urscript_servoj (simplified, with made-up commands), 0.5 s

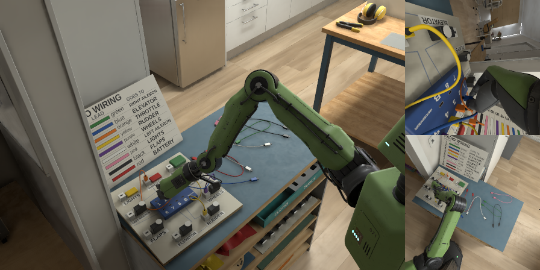R joints -42 129 108 -29 78, 572 -441 948, 37 -59 -72, 85 52 1, 1, tips 16 36 124, 16 59 125, 7 45 63, -10 43 56. Torso joints 634. Base. Camera 617 425 1941, -17 -74 -66, -97 26 -4
servoj([-0.7414, 2.2454, 1.8789, -0.5106, 1.3559])
rq_move(252)
set_thumb([0.016, 0.036, 0.124])
set_index([0.016, 0.059, 0.125])
set_middle([0.007, 0.045, 0.063])
set_ring([-0.010, 0.043, 0.056])
set_torso([0.634])
set_base([0.000, 0.000, 0.0000])

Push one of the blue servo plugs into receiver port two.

servoj([-0.7596, 2.2610, 1.8600, -0.4967, 1.3727])
rq_move(253)
set_thumb([0.017, 0.045, 0.121])
set_index([0.017, 0.050, 0.123])
set_middle([0.007, 0.044, 0.064])
set_base([0.000, 0.000, -0.0002])
